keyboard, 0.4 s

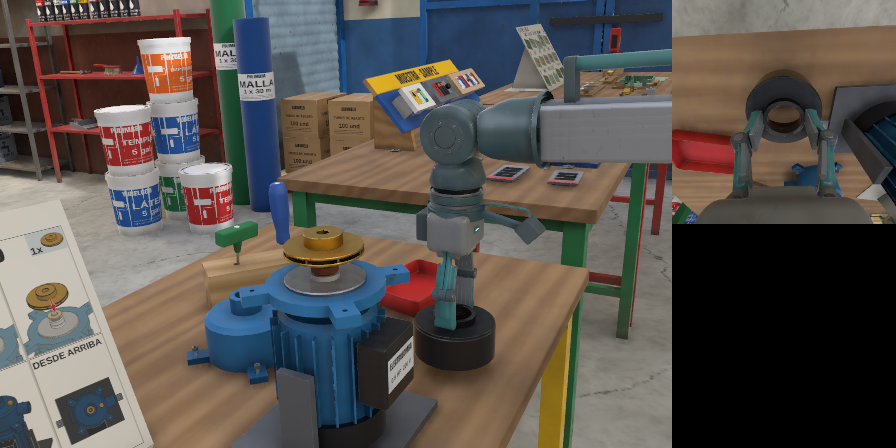R 135 365 739, 0 100 0, -51 -1 -86, 53. Base. Camera 451, -2 31 95, 100 5 0

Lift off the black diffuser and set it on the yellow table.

> f7 x10
